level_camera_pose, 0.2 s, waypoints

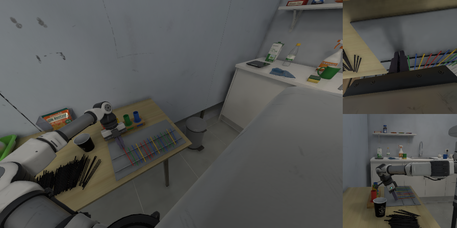R -274 542 373, 27 91 -32, 77 -1 64, 3. Base. Camera 568, 0 64 77, 100 0 0
R432635343527591468577499564003 B500500500

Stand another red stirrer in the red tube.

R431628344520595476578499563000
